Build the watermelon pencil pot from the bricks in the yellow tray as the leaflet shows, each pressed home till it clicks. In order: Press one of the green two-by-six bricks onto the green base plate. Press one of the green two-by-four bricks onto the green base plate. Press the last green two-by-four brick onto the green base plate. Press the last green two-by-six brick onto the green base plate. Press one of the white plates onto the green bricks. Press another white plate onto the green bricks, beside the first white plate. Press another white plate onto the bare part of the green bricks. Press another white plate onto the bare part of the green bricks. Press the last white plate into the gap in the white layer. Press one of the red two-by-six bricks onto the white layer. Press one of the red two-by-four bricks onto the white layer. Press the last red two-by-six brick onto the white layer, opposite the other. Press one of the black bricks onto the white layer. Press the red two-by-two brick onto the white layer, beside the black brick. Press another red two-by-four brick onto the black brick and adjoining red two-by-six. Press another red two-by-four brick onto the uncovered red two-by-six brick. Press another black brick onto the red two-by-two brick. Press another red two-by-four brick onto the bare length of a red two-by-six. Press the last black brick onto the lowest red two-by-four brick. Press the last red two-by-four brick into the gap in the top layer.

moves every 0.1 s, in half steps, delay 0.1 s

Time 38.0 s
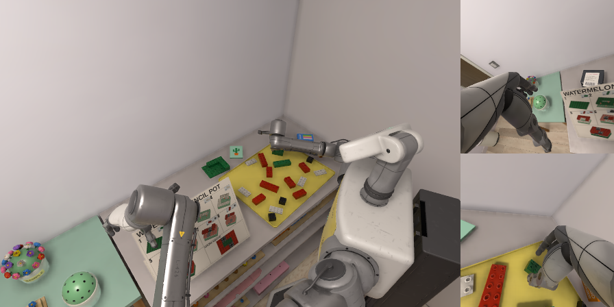C543 R560760546499600500524500597027t514521634i516581635m506547580r489543571e637724489 L436669351500600500591500459104t509510633i525388635m506387635r489387631e476662264

R524522504501506498500
R506514501
hold
hold
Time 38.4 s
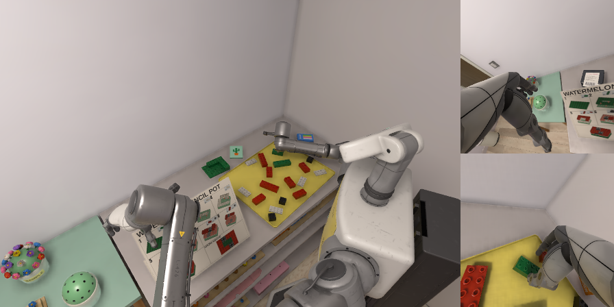C543 R567765548500600500530500595027t514521634i516581635m506547580r489543571e641726487 L436669351500600500591500459104t509510633i525388635m506387635r489387631e476662264

hold
hold
R501504498
R501512498
R501520498
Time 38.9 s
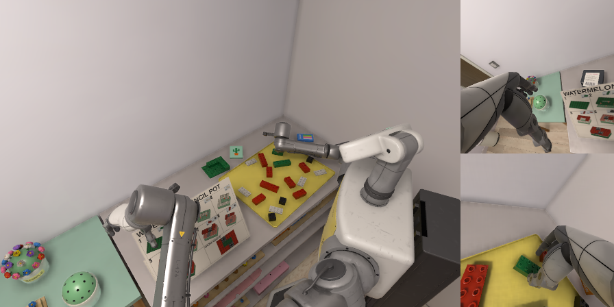C543 R567766547500600500530500595027t514521634i516581635m506547580r489543571e641726487 L436669351500600500591500459104t509510633i525388635m506387635r489387631e476662264

R500524500t500501500i500499500
R500522500t501504500i500496500
R501514498
R501506498i500496500
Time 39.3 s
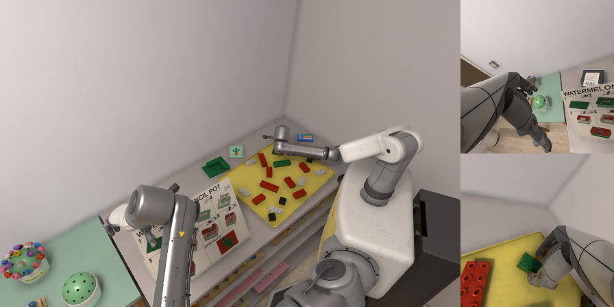C543 R567771548500600500530500595024t514523634i517579635m506547580r489543571e640727486 L436669351500600500591500459104t509510633i525388635m506387635r489387631e476662264

Rt500503500i499496500
Ri499496500
R501498498i500496500
Rt500503501i500495500
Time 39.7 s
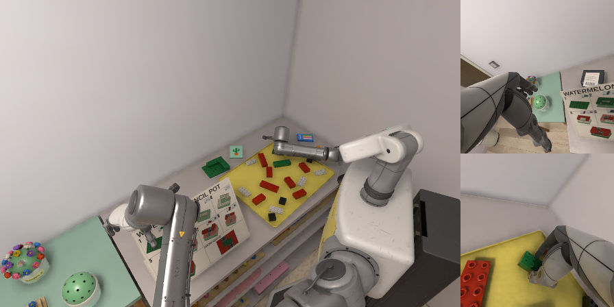C543 R567772548500600500530500595019t515526634i516575635m506547580r489543571e640728485 L436669351500600500591500459104t509510633i525388635m506387635r489387631e476662264

R501496498i500495500
R501486498t501504500i500495500
R499474497t500505499i500495499
R490454493499498502500t501514496i502486496m500500497r500501498e494484517
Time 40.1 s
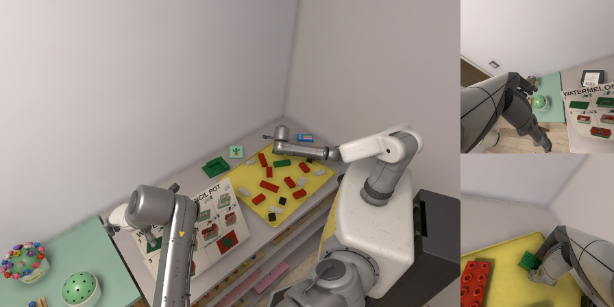C543 R567770548500600500530499595016t515527635i516572636m506547580r489543571e640728486 L436669351500600500591500459104t509510633i525388635m506387635r489387631e476662264

R477440488500492500500t502522493i504478492r500500497
R447450476500484500500t502524492i504477491m500500496r500500497
R420474464500476500500t502525492i503476491m500500497r500500497
R409488459500472500500t502525493m500500497r500500497
